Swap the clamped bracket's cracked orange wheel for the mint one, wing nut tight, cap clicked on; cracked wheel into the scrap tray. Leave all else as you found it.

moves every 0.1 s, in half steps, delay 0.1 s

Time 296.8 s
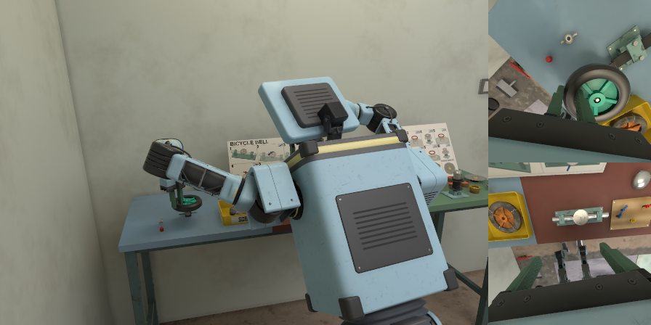C517 R560613590500600500596500529110e635572595 L426649573500600500567500574022e434578498

hold
L500516500
L500534500
L500534500
L502524501
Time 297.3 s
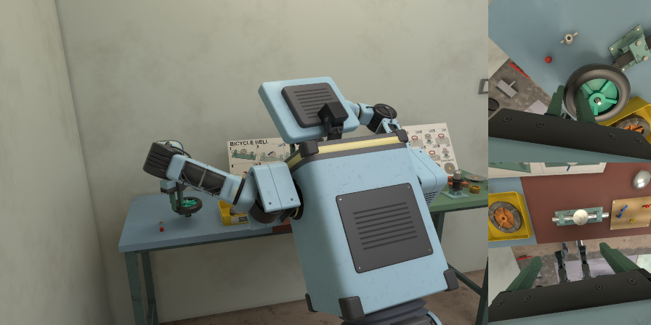C517 R560613590500600500596500529110e635572595 L426654573500600500567500574022e434579499

L502510501
hold
hold
L500502500500500500510
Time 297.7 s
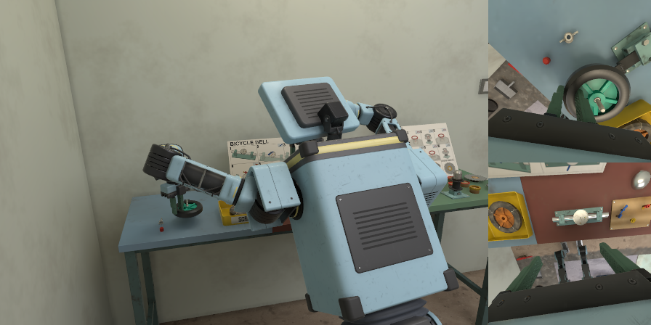C517 R560613590500600500596500529110e635572595 L426656573500600500567500574022e433580500

hold
hold
hold
L500498500
L499472502
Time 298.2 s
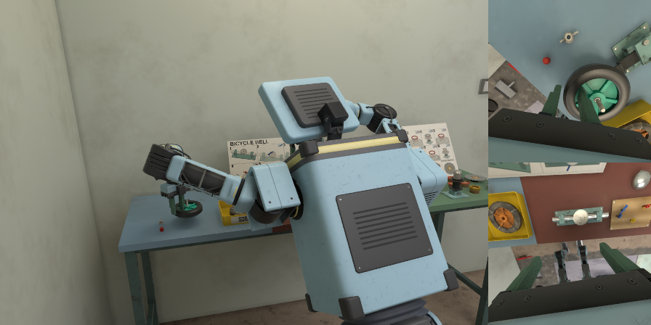C517 R560613590500600500596500529110e635572595 L426656573500600500567500574032e433580500

L495448504500502500500
L479454512499514502500
L461478521499526502500
L450496526500534500500
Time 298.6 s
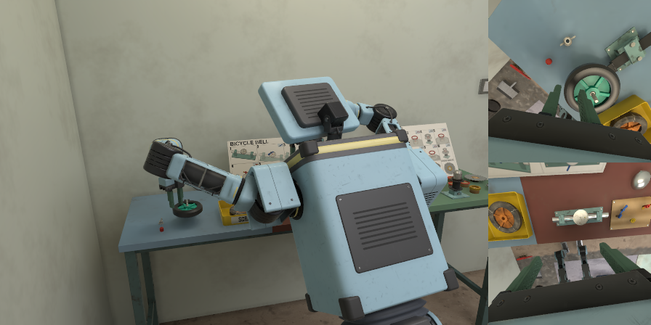C517 R560613590500600500596500529110e635572595 L423647575500600500572500570032e435578501

L446500528500536500500
L447504526500536500500
L451506527500536500500
L454520524499532502500
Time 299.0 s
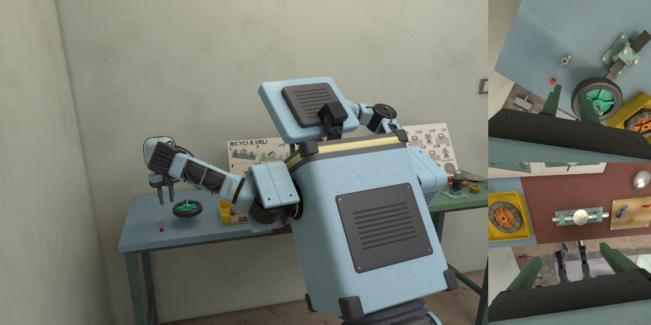C517 R560613590500600500596500529110e635572595 L411648581500600500587500548032e436581510

L461536521502526501500
L475558514502516501500
L488572506
L496564502
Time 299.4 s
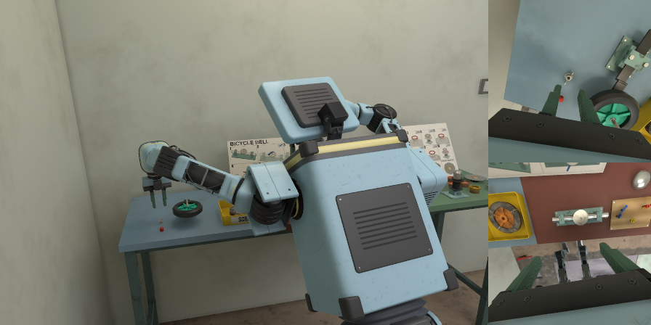C517 R560613590500600500596500529110e635572595 L405655584500600500594500534032e436586516

L498544499
L500522500
hold
L500500500
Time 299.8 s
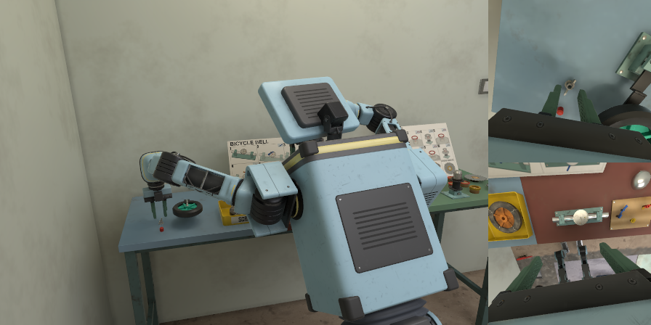C517 R560613590500600500596500529110e635572595 L404665584500600500594500534032e436591517

hold
hold
hold
L499514502
L499528502
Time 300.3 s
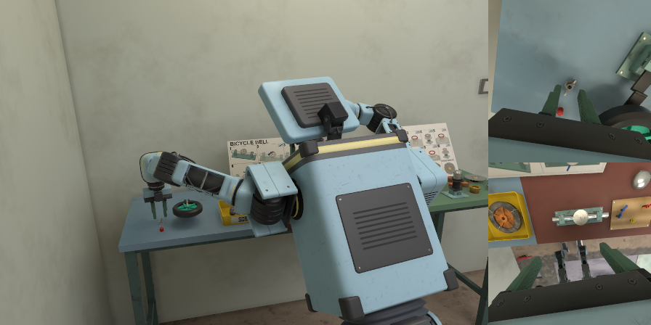C517 R560613590500600500596500529110e635572595 L404665585500600500594500534032e436591517

L499532502
L502524501
L502514501
L500508500
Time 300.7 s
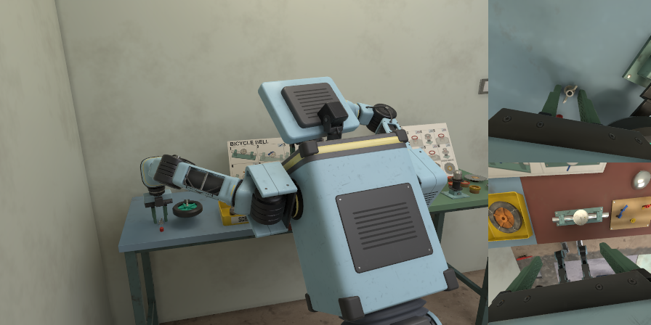C517 R560613590500600500596500529110e635572595 L404672585500600500594500534032e436594518

hold
hold
L500500500500500500477
hold
hold
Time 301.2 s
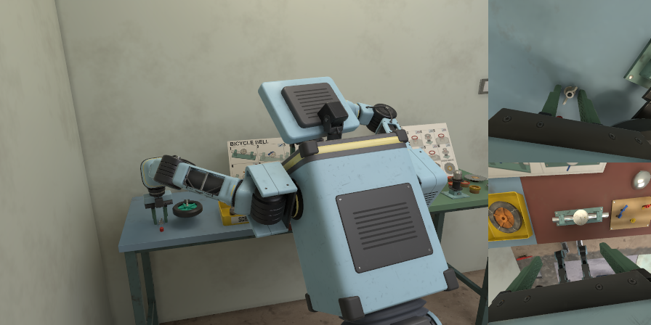C517 R560613590500600500596500529110e635572595 L404672585500600500594500534032e436594518

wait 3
L500500500500500500496
hold
hold
L500480500
L500458500
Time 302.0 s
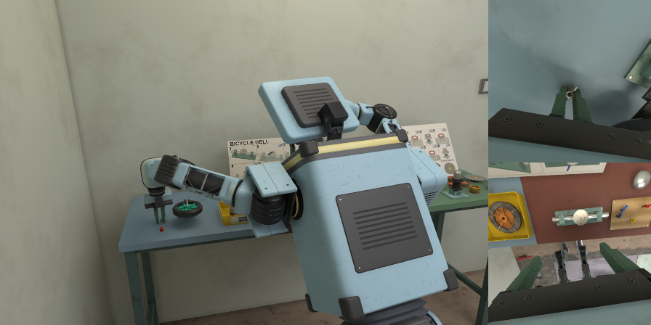C517 R560613590500600500596500529110e635572595 L404672585500600500594500534013e436594518

L500434500
L501416498
L503404500
L510404500
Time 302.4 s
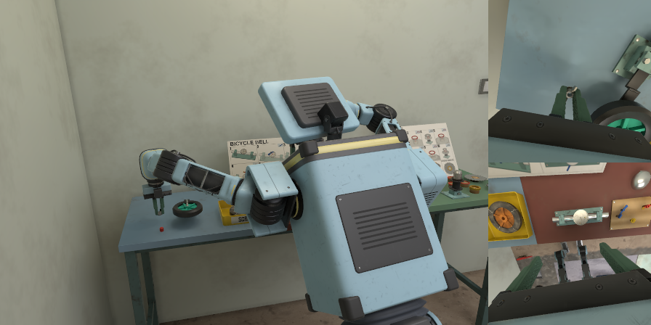C517 R560613590500600500596500529110e635572595 L404659585500600500594500534013e436588516

L534416497
L560434496
L581462494
L592484494
